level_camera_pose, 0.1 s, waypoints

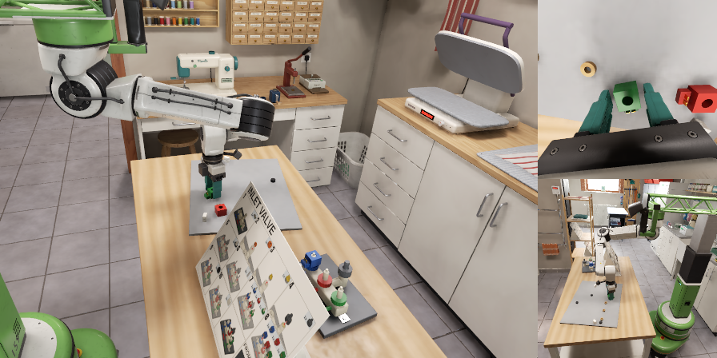R -147 739 1078, 0 100 0, 55 0 -83, 48. Base. Camera 769, 4 53 85, 100 -7 0
R463685519500600500555500417048 B500500500

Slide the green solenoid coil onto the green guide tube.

R463685520500600500557500418005
